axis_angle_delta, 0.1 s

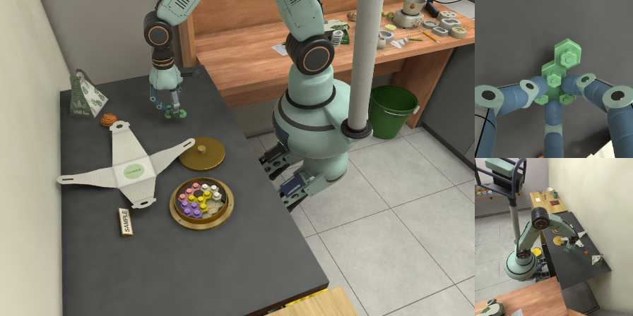R 397 -29 62, 0 0 -100, 68 73 0, 17, tips 0 -15 147, 15 9 148, -15 8 147. Base. Camera 445 844 706, -20 -67 -71, -96 29 0

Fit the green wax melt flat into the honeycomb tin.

position: -0.6 5.4 1.9; rotation: 0.00 0.00 -1.00 15.0; gripper: 0.2; thumb: 0.0 1.0 -0.5; index: -1.5 -0.9 -0.8; middle: 1.4 -0.7 -0.7
base: 0.0 0.0 0.0
